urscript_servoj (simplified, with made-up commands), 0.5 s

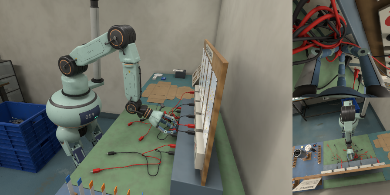R joints -10 52 120 -9 -63 59, 565 148 50, 84 31 -44, 50 -74 44, 13, tips 0 -16 146, 10 5 144, -12 9 146. Torso joints 283. Base. Camera 860 -543 556, -52 75 -40, 82 57 -1
servoj([-0.1777, 0.9113, 2.0941, -0.1604, -1.0996, 1.0325])
rq_move(233)
set_thumb([0.000, -0.016, 0.146])
set_index([0.010, 0.005, 0.144])
set_middle([-0.012, 0.009, 0.146])
set_torso([0.283])
set_base([0.000, 0.000, 0.0000])

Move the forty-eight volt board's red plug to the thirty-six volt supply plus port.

servoj([-0.1773, 0.9116, 2.0912, -0.1608, -1.0971, 1.0326])
rq_move(199)
set_thumb([0.000, -0.023, 0.147])
set_index([0.024, 0.015, 0.148])
set_middle([-0.018, 0.010, 0.146])
